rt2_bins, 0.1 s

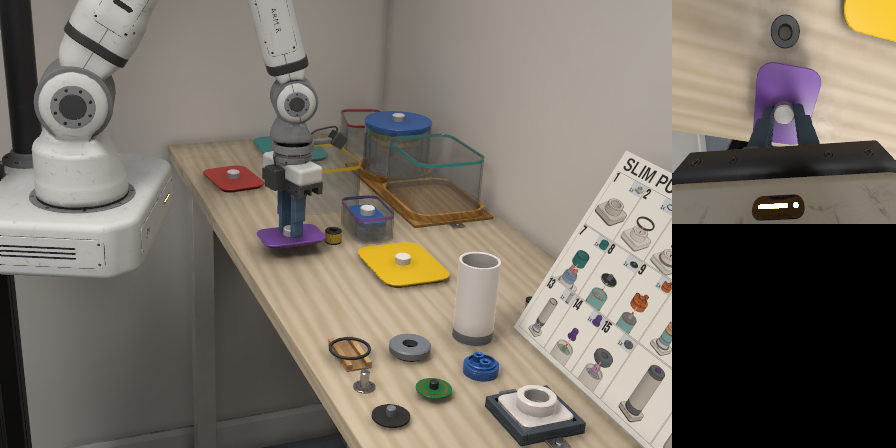R 391 66 45, 0 0 -100, 62 -78 0, 24. Base. Camera 490 -1417 671, -1 92 -38, 100 3 4

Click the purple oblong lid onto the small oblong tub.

0 129 129 138 128 128 132 253 128 128 128
